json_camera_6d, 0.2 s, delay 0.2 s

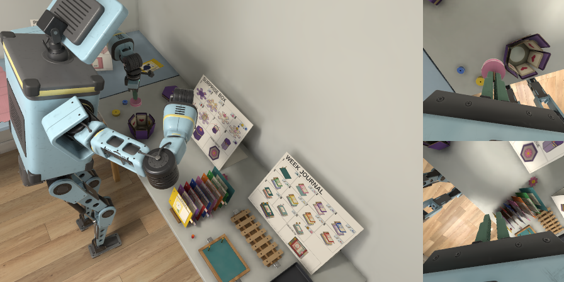R -128 -16 1280, -13 66 74, 99 3 15, 13. L -393 -231 1620, -12 67 73, 4 74 -67, 5. Base. Camera 1267, 13 -66 -74
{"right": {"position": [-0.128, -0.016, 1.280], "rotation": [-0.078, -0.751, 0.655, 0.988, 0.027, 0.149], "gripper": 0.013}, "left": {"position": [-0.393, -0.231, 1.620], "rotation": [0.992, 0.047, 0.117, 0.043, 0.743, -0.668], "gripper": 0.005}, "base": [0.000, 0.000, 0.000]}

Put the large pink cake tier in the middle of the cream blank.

{"right": {"position": [-0.128, -0.017, 1.280], "rotation": [-0.077, -0.751, 0.656, 0.989, 0.028, 0.147], "gripper": 0.013}, "left": {"position": [-0.396, -0.174, 1.580], "rotation": [0.924, 0.342, -0.169, -0.363, 0.653, -0.664], "gripper": 0.000}, "base": [0.000, 0.000, 0.000]}
